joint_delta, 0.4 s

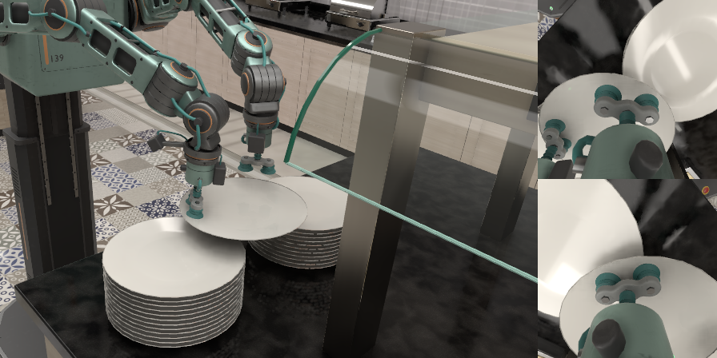R joints 105 -18 -7 41 -19 -65 -22, 694 -65 159, -4 -8 -100, -82 58 -1, 0. L joints 113 -15 -2 51 -12 -63 -28, 692 98 198, -4 5 -100, 78 62 0, 40. Torso joints 786. Camera 1382 -607 657, -61 66 -44, 70 71 8

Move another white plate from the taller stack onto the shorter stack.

R506507508510493510500500 L495495498507502517502500
